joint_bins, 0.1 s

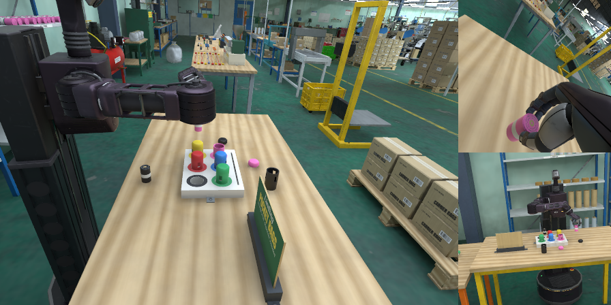R joints 94 31 -91 124 69 -60 44, 413 50 973, 0 0 -100, 57 82 0, 23, tips 13 20 104, 21 55 106, 5 56 105, -8 33 50, -18 33 46. Torso joints 623. Base. Camera 254 -876 1343, 27 83 -48, 96 -27 7

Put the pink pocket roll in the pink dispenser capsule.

129 143 130 127 139 130 110 25 128 128 128 128 128 128 128 128 128 128 128 128 128 128 128 128 128 128 128
